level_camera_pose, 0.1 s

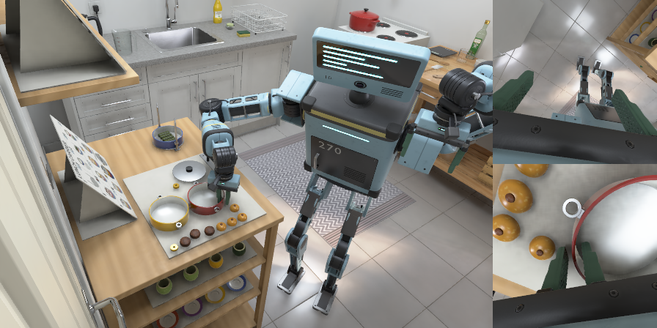R -33 934 964, 0 100 0, -98 0 19, 21. L 513 535 740, 0 100 0, -85 0 53, 110. Base. Camera 970, 4 62 79, 100 -6 0
R492733491500600500402500519021 L628634435500600500415500553110 B500500500

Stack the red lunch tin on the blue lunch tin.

R492733491500600500402500519000
